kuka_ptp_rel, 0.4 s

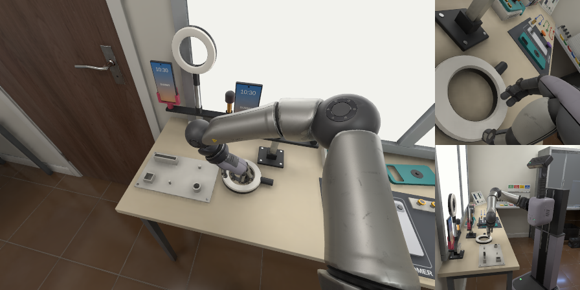R joints 114 23 52 97 108 98 -4, 444 -124 848, 0 0 -100, -41 -91 0, 45, tips 13 10 104, 20 68 105, 6 68 105, -9 34 56. Torso joints 689. Base. Head -10 48. Camera 129 -15 1361, 66 -12 -74, -17 -98 0

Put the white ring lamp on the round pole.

PTP_REL {A1 -1.92, A2 -2.91, A3 0.31, A4 -7.03, A5 0.58, A6 1.14, A7 -2.86}
